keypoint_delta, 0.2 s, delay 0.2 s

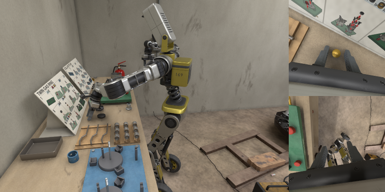R 36 365 1523, 0 100 0, 87 0 49, 53. L -357 553 932, -37 91 -17, -41 0 91, 42. Base. Camera 571, 0 40 92, 100 -1 0

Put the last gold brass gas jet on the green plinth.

L500500500517500462483500538 B500500500
